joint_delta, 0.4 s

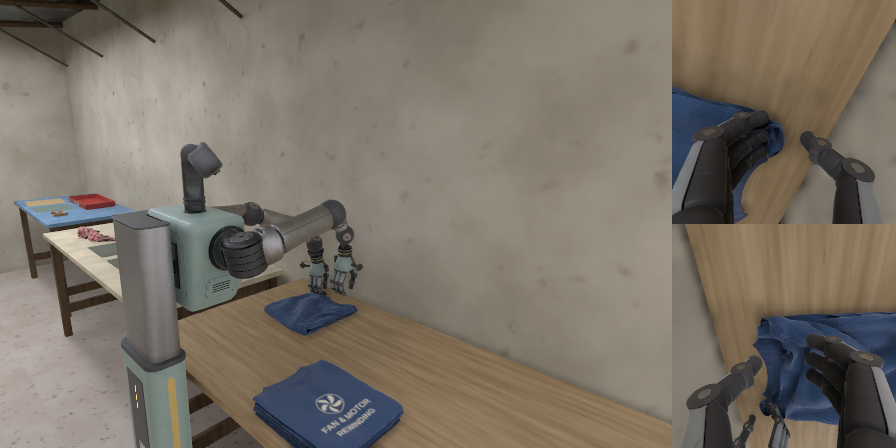R joints 103 3 -123 58 -68 26 -34, 660 -69 117, 3 0 -100, -100 -2 -3, 50, tips 0 -34 145, 23 34 146, 0 33 147, -23 33 146. L joints 90 7 -123 43 -57 16 -31, 733 152 26, 18 -1 -98, 95 25 17, 36, tips 0 28 145, 23 -26 146, 0 -26 147, -23 -26 146. Torso joints 722. Base. Camera -540 -1180 804, 69 68 -24, 70 -71 1

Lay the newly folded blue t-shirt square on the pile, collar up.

R500500500499500500500501t500500500i500500500m500500500r500500500 L502506504514500491505488t500494500i500506500m500507500r500505500 B500500500
